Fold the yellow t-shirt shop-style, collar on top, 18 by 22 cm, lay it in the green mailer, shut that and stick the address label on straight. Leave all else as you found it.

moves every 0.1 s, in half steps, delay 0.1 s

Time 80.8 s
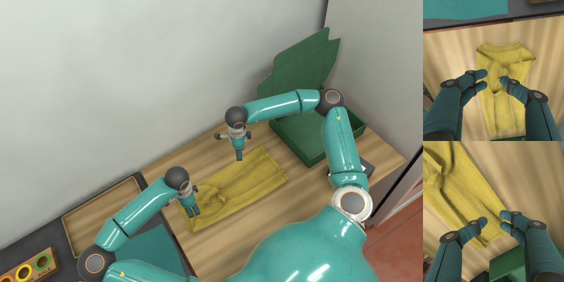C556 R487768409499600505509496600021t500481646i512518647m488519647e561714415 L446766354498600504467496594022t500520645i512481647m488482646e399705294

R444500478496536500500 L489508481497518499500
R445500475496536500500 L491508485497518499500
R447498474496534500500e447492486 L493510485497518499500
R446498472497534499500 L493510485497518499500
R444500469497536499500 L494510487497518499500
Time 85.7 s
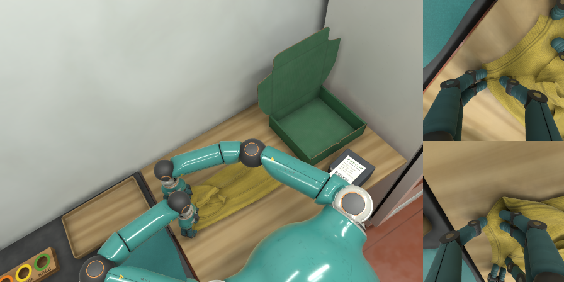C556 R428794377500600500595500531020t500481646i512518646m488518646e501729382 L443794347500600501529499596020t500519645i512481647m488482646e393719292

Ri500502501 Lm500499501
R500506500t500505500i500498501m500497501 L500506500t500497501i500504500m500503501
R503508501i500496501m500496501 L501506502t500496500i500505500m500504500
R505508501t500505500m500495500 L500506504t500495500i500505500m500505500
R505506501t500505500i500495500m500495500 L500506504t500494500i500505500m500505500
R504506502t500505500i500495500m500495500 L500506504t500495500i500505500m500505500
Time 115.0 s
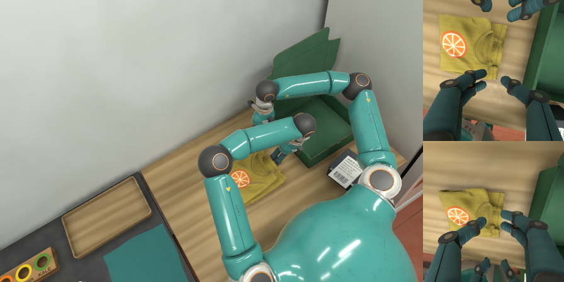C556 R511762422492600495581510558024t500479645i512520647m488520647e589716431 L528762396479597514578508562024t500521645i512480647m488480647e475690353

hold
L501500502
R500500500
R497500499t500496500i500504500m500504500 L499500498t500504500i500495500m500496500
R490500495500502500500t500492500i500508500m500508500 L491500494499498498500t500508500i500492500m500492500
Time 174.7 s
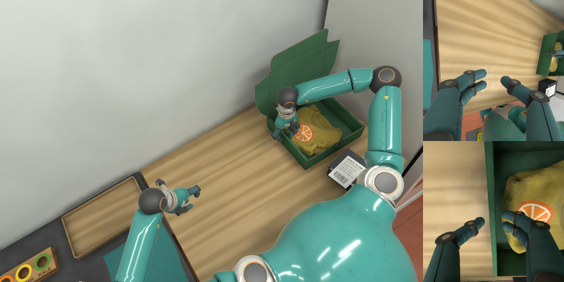C556 R535782433500600500586500550030t500476645i512523647m488523647e608707427 L450746352525589537576458549024t500521645i512480646m488480647e423713259

hold
hold
Rt500504500i500495500m500495500
hold
Rt500504500i500495500m500495500
Rt500504501i500495500m500495500
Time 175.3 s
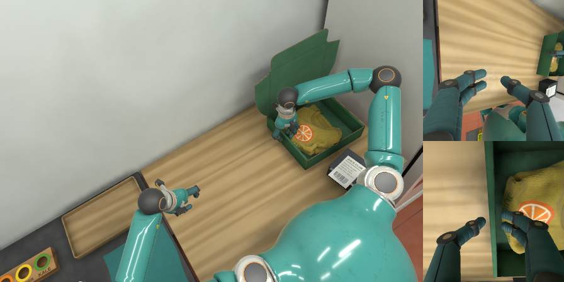C556 R536782433500600500587500550023t500479645i512519647m488519647e608707427 L450746352525589537576458549024t500521645i512480646m488480647e423713259

Rt500504501i500495500m500495500
Rt500504500i500495500m500495500
Rt500506500i500495500m500495500
Rt500506500i500495500m500495500
Rt500505500i500495500m500495500
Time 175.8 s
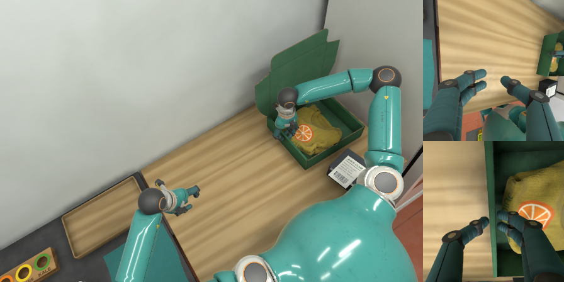C556 R536782433500600500587500550009t500486646i512512647m488512647e608707427 L450746352525589537576458549024t500521645i512480646m488480647e423713259

Rt500500499i500497500m500494500
Rt500504498i500497499m500497499
Rt500508496i500495497m500496497
Rt500512496i500494497m500495497
Rt500511496
Rt500509496m500494497
hold
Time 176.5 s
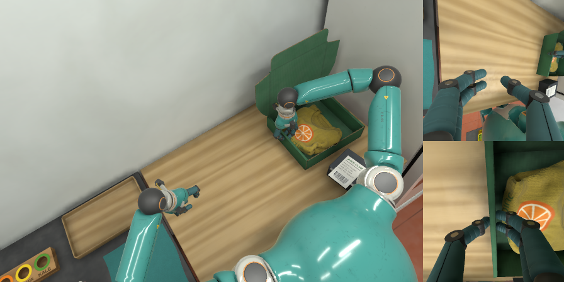C556 R536782433500600500587500550005t500488645i512510647m488510646e608707427 L450746352525589537576458549024t500521645i512480646m488480647e423713259

hold
R493500497
R488500491
R475500482
R464498475500498500500
R454498470
R447500467e445492503
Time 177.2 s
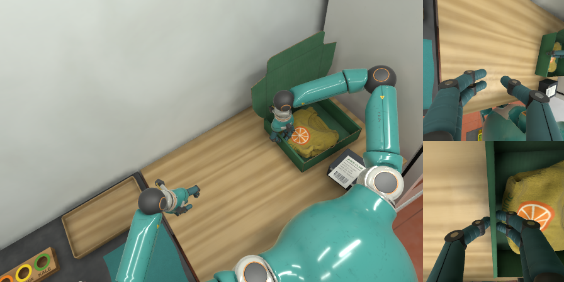C556 R529782428500600500586500551005t500488645i512511647m488510646e600707428 L450746352525589537576458549024t500521645i512480646m488480647e423713259

R446500465e442490500
R448500464500498500500e441494499
R446500465e444494497
R446500465
R446500465500498500500
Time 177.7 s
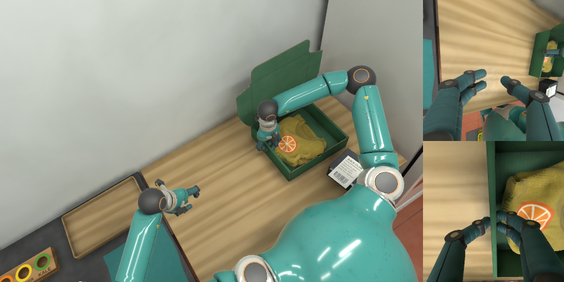C556 R515782419500600500586500552005t500488645i512511647m488510646e585705427 L450746352525589537576458549024t500521645i512480646m488480647e423712259

R445500463t500508497i500492497
R448500464
R448500464498498501500
R446500465
R446500465e443496479
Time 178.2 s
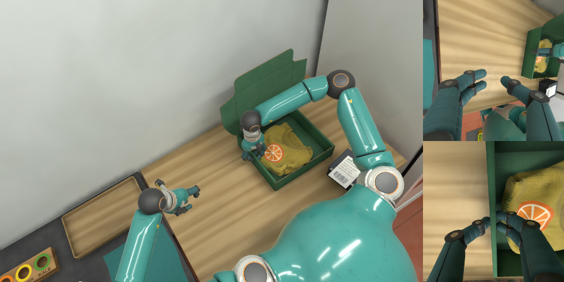C556 R500782409500600500585500553005t500488645i512511647m488510646e569706424 L450746352525589537576458549024t500521645i512480646m488480647e423712259

R446500465500498500500
R446500465
R446500465
R448500464501498502500
R452500468
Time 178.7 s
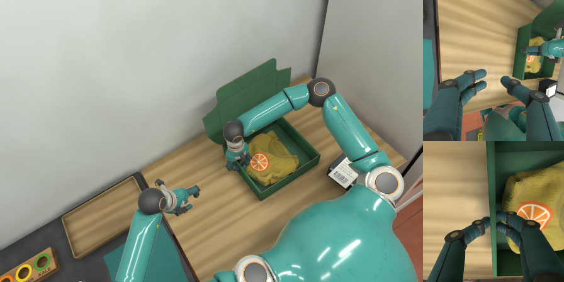C556 R485782400500600500584500554005t500488645i512511647m488510646e554707418 L450746352525589537576458549024t500521645i512480646m488480647e423713259

R457500472
R471500483
R484500489
R492500495
hold
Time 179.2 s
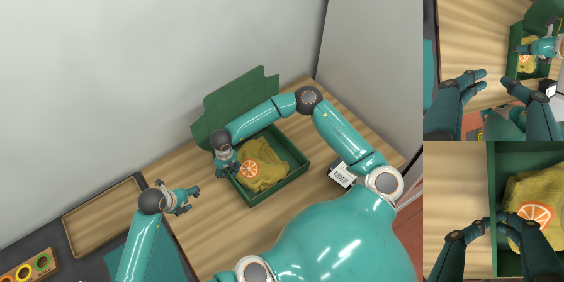C556 R477782395500600500584500554005t500488645i512511647m488510646e547708414 L450746352525589537576458549024t500521645i512480646m488480647e423713259

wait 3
Rt500504499i500496499m500497499
Rt500501500i500499500m500499500
Rt500499500i500502500m500502500
Rt500497500i500503500m500503500
Rt500496500i500504500m500504500
Rt500492500i500508500m500508500
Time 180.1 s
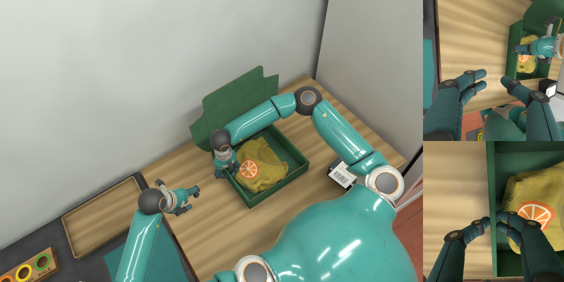C556 R477782395500600500584500554010t500485646i512513647m488513646e547708414 L450746352525589537576458549024t500521645i512480646m488480647e423713259

Rt500485500i500515500m500515500
Rt500479500i500522500m500522500
Rt500475500i500526500m500526500
Rt500473500i500527500m500527500
Rt500474499i500527499m500528499
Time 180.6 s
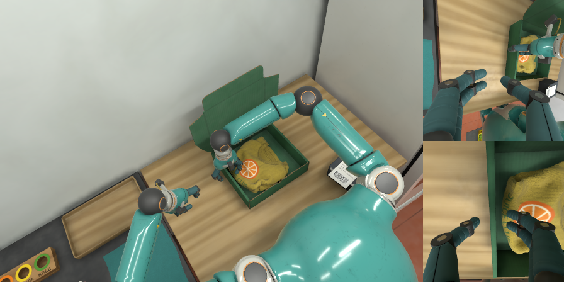C556 R477782395500600500584500554063t500459646i512540647m488539647e547708414 L450746352525589537576458549024t500521645i512480646m488480647e423713259

Rt500472499i500522500m500525500
Rt500481500i500517500m500518500
Ri500513500m500512500
Rt500494499i500508499m500507499
Rt500497499i500504499
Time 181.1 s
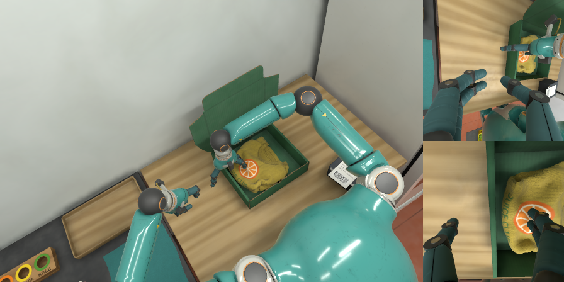C556 R477782395500600500584500554126t500427646i512571647m488572647e547708414 L450746352525589537576458549024t500521645i512480646m488480647e423713259

Rt500499500m500501500
hold
hold
hold
R500498500
hold
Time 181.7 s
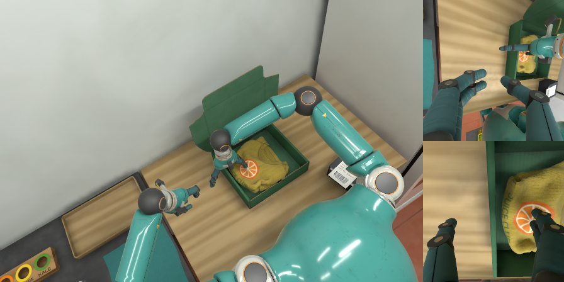C556 R477782395500600500584500554126t500425646i512574646m488574647e547708414 L450746352525589537576458549024t500521645i512480646m488480647e423713259

R500496500
hold
hold
hold
R500488500500498500500
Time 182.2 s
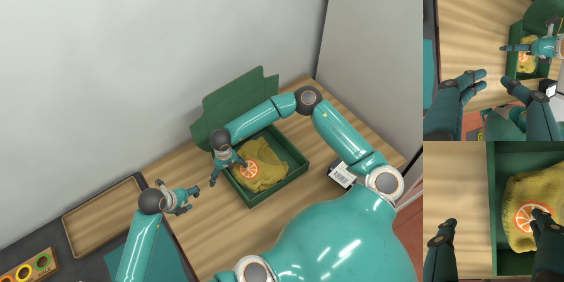C556 R477781395500600500584500554126t500425646i512574646m488574647e547708414 L450746352525589537576458549024t500521645i512480646m488480647e423713259

R500472500500496500500
R503458501500492500500
R507454503499486498500
R509462506500476500500
R512474509500468500500e518488506
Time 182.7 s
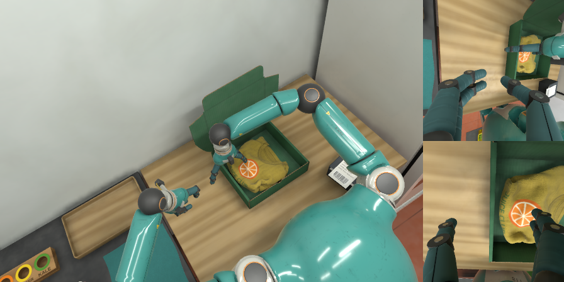C556 R478772395500600500577500564126t500425646i512574646m488574647e549704414 L450746352525589537576458549024t500521645i512480646m488480647e423713259

R518482510500464500500e519490507
R522486513500462500500
R525488515500464500500
R526490517500464500500
R529492517500464500500
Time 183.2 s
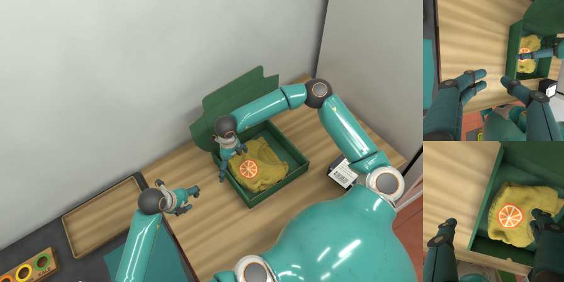C556 R484768399500600500551500586126t500425646i512574646m488574647e556703417 L450746352525589537576458549024t500521645i512480646m488480647e423713259

R530494519500464500500
R529496517500464500500
R529498517500464500500
R528500518500464500500
R526500517499464498500e528500511
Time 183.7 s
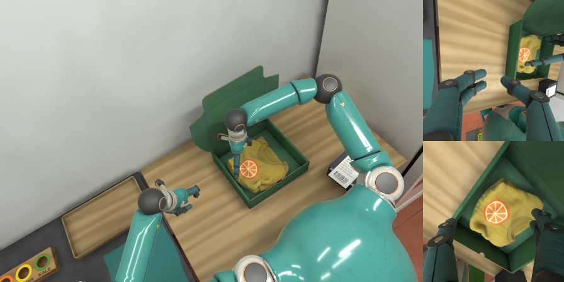C556 R492767404500600500519500598126t500425646i512574646m488574647e564704422 L450746352525589537576458549024t500521645i512480646m488480647e423713259

R528502516499464498500
R529502517500464500500
R530504519500464500500
R528506518500464500500
R529508517500466500500
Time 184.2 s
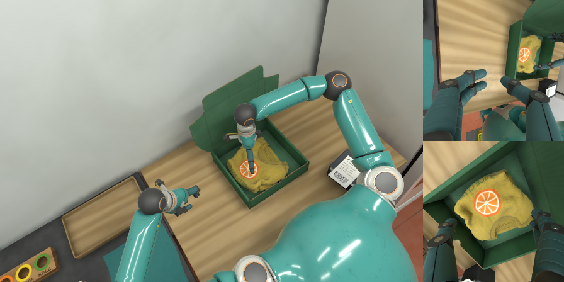C556 R500768408500600500485500599126t500425646i512574646m488574647e572706425 L450746352525589537576458549024t500521645i512480646m488480647e423713259

R532508518500464500500
R533508520500464500500
R531512521500464500500
R528512518500468500500
R524510516500474500500e526502505
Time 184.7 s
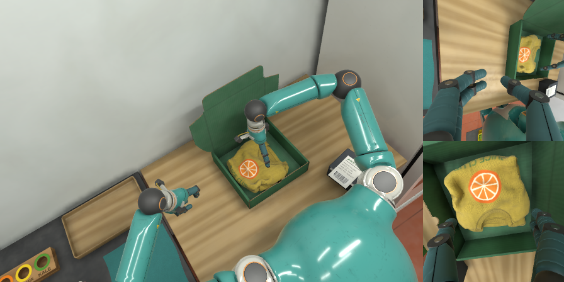C556 R508770413500600500454500589126t500425646i512574646m488574647e581710428 L450746352525589537576458549024t500521645i512480646m488480647e423713259

R518508510500480500500
R511506507500488500500
hold
hold
R500500500500500500500
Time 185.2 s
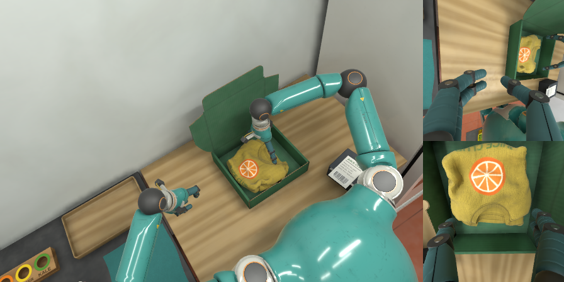C556 R511772415500600500445500584126t500425646i512574646m488574647e584710429 L450746352525589537576458549024t500521645i512480646m488480647e423712259

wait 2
Rt500495497i500505498m500505498
Rt500486492i500515493m500514493
Rt500479484i500523486m500523486
Rt500479483i500522484m500523484
Ri500515488
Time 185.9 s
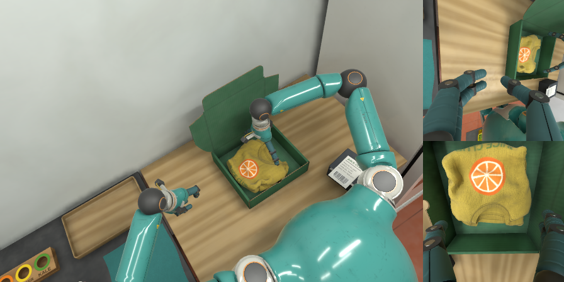C556 R511772415500600500445500584126t500405632i512594635m488594635e584710429 L450746352525589537576458549024t500521645i512480646m488480647e423712259

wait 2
Rt500499499i500503498
hold
R500504496
R499512494
R497524490
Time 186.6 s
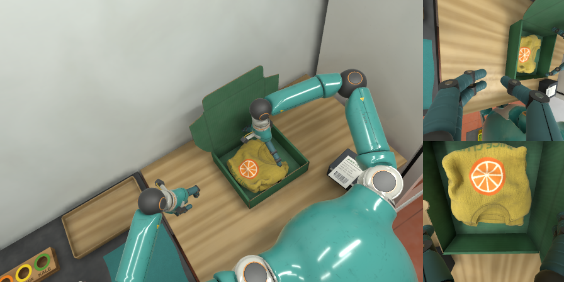C556 R511772414500600500445500584126t500398626i512603628m488602629e583710429 L450746352525589537576458549024t500521645i512480646m488480647e423712259

R497534488
R497544488
R498550492
R498548497
R499542498
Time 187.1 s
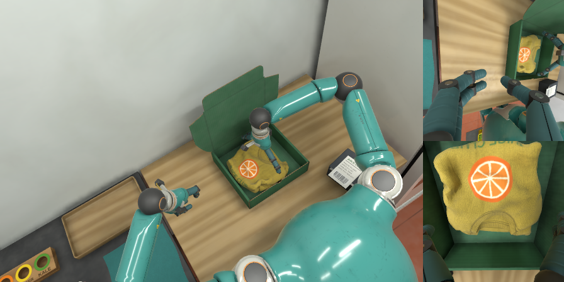C556 R510783412500600500445500584126t500398626i512603628m488602629e581716430 L450746352525589537576458549024t500521645i512480646m488480647e423712259

R499530498
R499518498
R500508500
hold
R500500500
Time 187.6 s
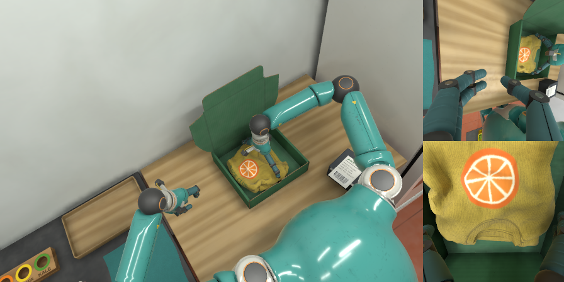C556 R510789412500600500445500584126t500398626i512603628m488602629e581718431 L450746352525589537576458549024t500521645i512480646m488480647e423712259

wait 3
R500502500
R500506500
R500508500
R500510500
R500510500e497500499
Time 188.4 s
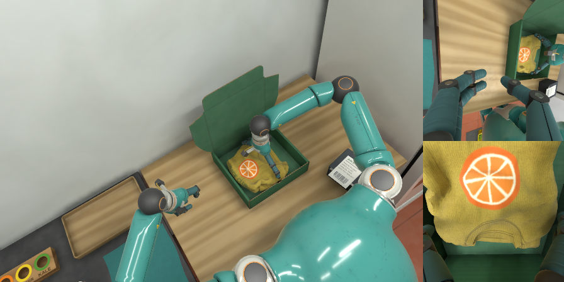C556 R510791412500600500445500584126t500398626i512603628m488602629e580719431 L450746352525589537576458549024t500521645i512480646m488480647e423712259

R500508500e497500499
R500508500
R500510500
R500510500
R500508500
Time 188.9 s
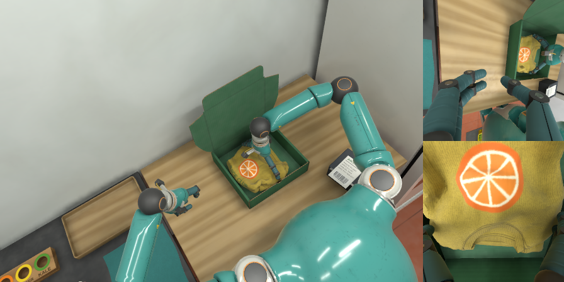C556 R510793412500600500445500584126t500398626i512603628m488602629e580720431 L450746352525589537576458549024t500521645i512480646m488480647e423713259

R500508500
R500510500
R500510500
R500510500
R500508500
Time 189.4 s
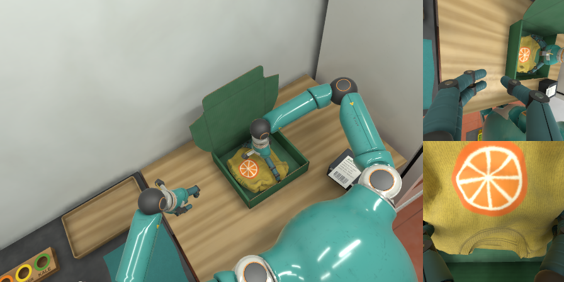C556 R510796412500600500445500584126t500398626i512603628m488602629e580721431 L450746352525589537576458549024t500521645i512480646m488480647e423713259

R500510500
R500510500
R500510500
R500508500
hold
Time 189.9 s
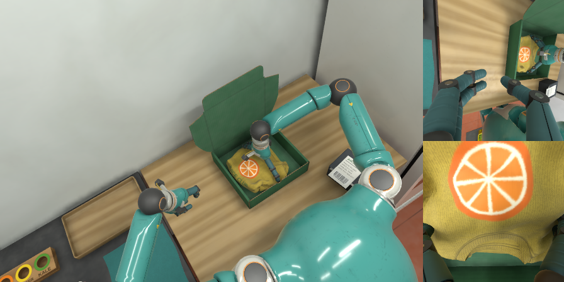C556 R510798412500600501445499584126t500398625i512603628m488602629e579722432 L450746352525589537576458549024t500521645i512480646m488480647e423713259

R500498500
Ri500499501
Rm500501499
R500502500
Ri500499501
hold
R500500500t500508508i500490506m500490506
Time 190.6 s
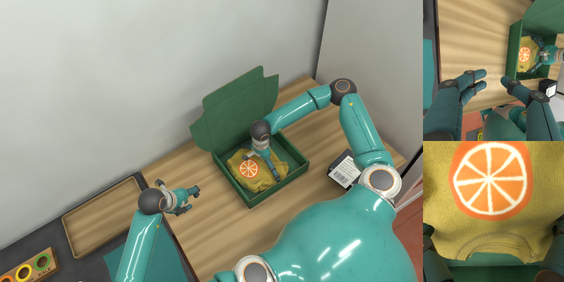C556 R510797412500600501445499584126t500398625i512603628m488602629e579722432 L450746352525589537576458549024t500521645i512480646m488480647e423713259

Rt500512511i500486509m500487509
R500498500t500512510i500487508m500487509
R502500499i500488508m500487508
R502500499t500509506i500490507
R502500499m500491505
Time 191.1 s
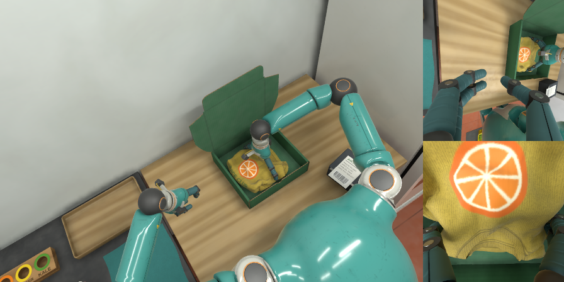C556 R510796412500600501445499584126t500409636i512590637m488591636e580721431 L450746352525589537576458549024t500521645i512480646m488480647e423713259

R502500499t500508505i500493504m500499500
R500500500t500515508i500486507m500494503
R501500502t500523510i500480509m500487506
Rt500523509i500480508m500486506
Ri500484506
